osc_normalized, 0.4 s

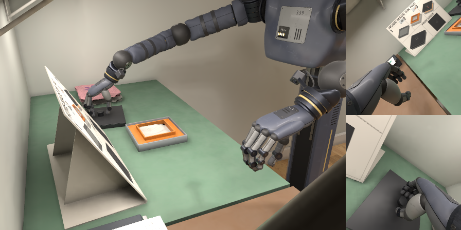R 719 -361 32, 1 0 -100, 96 -29 1, 39, tips 15 19 125, 21 72 126, 4 73 125, -12 73 122, -28 74 109. L 575 328 132, 16 -6 -98, -93 34 -17, 35, tips 15 -22 124, 21 -72 126, 4 -72 125, -13 -73 122, -28 -74 109. Camera 1016 710 483, -46 -79 -40, -86 51 -2

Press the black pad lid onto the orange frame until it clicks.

[0.000, 0.000, 0.000, 0.000, 0.000, 0.000, 0.92, -0.001, 0.044, 0.002, 0.000, -0.044, 0.002, 0.000, -0.038, 0.001, 0.000, -0.045, 0.001, 0.000, -0.043, 0.001, 0.000, 0.000, 0.000, 0.000, 0.000, 0.000, 0.27, 0.000, 0.000, 0.000, 0.000, 0.000, 0.000, 0.000, 0.000, 0.000, 0.000, 0.000, 0.000, 0.000, 0.000, 0.000]
